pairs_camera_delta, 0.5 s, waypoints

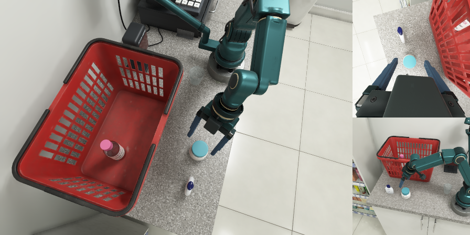R 76 71 553, -24 60 76, -77 -59 23, 74. Camera 684, 1 -36 -93

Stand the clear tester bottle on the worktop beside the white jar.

position x=-59 y=-40 z=-117 rotation rx=-10.9 ry=-9.7 rz=-2.2
